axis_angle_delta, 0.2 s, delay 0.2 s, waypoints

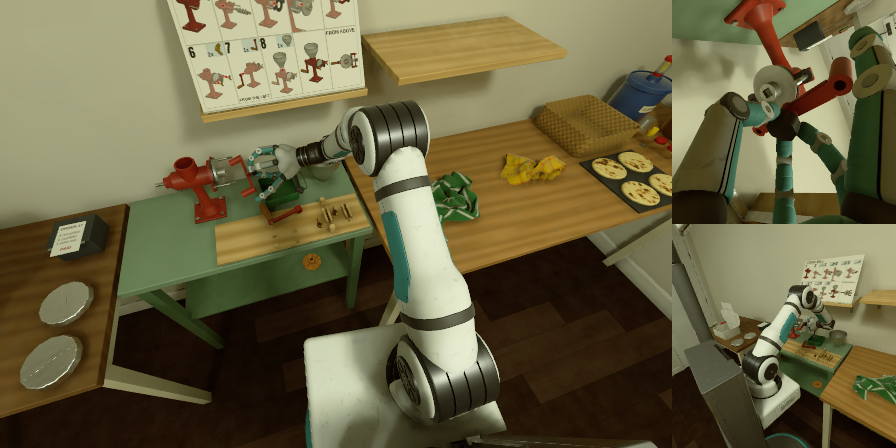R 692 319 187, 12 95 -29, -14 30 94, 25, tips 0 -21 146, 90 -29 145, 12 17 146, -11 16 146, -89 -29 145. Base. Head -9 54. Camera 16 176 789, 58 -10 -81, -16 -99 0

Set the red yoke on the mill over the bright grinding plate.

position: 3.8 -0.4 -2.1; rotation: 0.52 0.67 -0.52 13.9; gripper: 1.1; thumb: 0.0 3.0 -2.2; index: 0.1 0.0 0.0; middle: -1.5 -2.4 -1.8; ring: 1.5 -2.5 -2.0; little: -0.1 0.0 -0.1
base: 0.0 0.1 0.0
